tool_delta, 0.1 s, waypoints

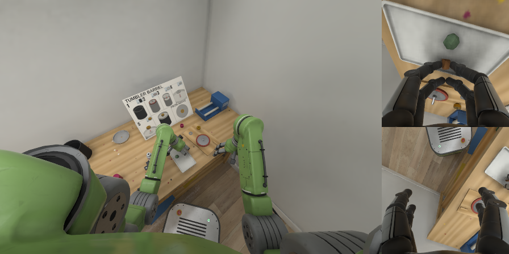R 195 599 260, 0 100 0, -92 0 39, 126, tips 18 -74 147, 18 74 147, -18 74 147, -18 -74 147. L -43 739 370, 33 94 11, -71 17 68, 12, tips 18 15 147, 18 -13 147, -18 -7 145, -18 8 145. Base. Camera 768, 0 80 60, 100 0 0

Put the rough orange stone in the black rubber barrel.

R500500500500500500500 L500500500500500500488t500496498i500507498m500501500r500499500 B500500500
